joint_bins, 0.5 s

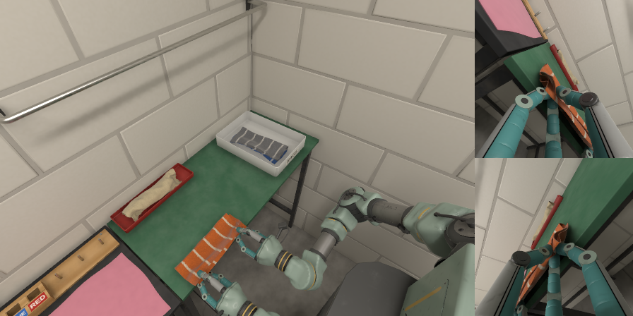R joints 42 30 -95 112 -13 -105 -48, 527 -102 840, 100 1 -7, -7 0 -100, 3, tips 0 -8 148, 10 6 148, -7 5 149. L joints 24 24 -71 110 -28 -86 -71, 529 78 839, 100 0 -8, 8 0 100, 1, tips 0 11 148, 5 -5 148, -5 -5 149. Torso joints 348. Base. Camera 260 215 1625, 45 -53 -72, -78 -62 -3

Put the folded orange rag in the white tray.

135 131 142 148 167 126 107 28 128 128 128 128 128 128 128 128 128 133 126 143 148 175 114 99 33 128 128 128 128 128 128 128 128 128 128 128 128 128
